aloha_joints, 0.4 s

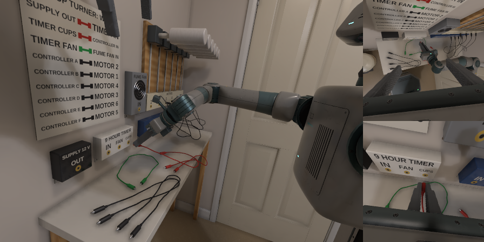R joints 92 23 -97 112 -135 85 93, 702 -45 121, 70 0 -71, 0 -100 0, 11. L joints -31 144 58 81 150 -77 41, 594 164 514, 18 -49 -85, 0 -87 50, 128. Torso joints 654. Base. Camera 337 510 403, 31 -92 -25, -93 -34 10
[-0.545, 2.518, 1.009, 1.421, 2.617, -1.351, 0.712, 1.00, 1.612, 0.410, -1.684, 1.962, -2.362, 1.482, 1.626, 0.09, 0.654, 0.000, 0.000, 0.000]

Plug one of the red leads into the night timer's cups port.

[-0.545, 2.518, 1.009, 1.422, 2.617, -1.351, 0.712, 1.00, 1.610, 0.415, -1.685, 1.966, -2.364, 1.481, 1.626, 0.00, 0.654, 0.000, 0.000, 0.000]
